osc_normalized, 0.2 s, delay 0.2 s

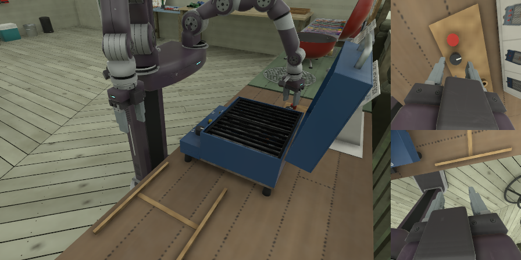R 199 -397 216, 0 1 -100, 0 -100 -1, 60. L 535 318 71, 9 14 -99, 86 -52 0, 52. Base. Camera 674 -804 594, -43 70 -56, 85 52 0

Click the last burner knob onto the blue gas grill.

[0.000, 0.000, 0.000, 0.000, 0.000, 0.000, -0.29, 0.001, 0.002, -0.024, 0.000, 0.000, 0.000, -0.10, 0.000, 0.000, 0.000]
